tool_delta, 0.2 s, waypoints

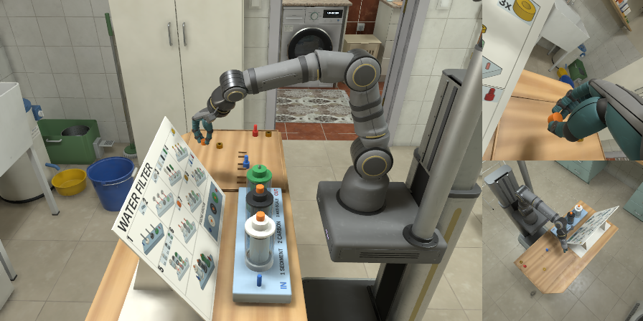R -109 526 919, 0 100 0, -76 0 65, 11, tips 13 27 104, 20 50 105, 6 51 105. Base. Camera 684, 0 55 84, 100 0 0

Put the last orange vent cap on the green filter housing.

R520427478501500478489t501509497i499495498m500496499 B500500500
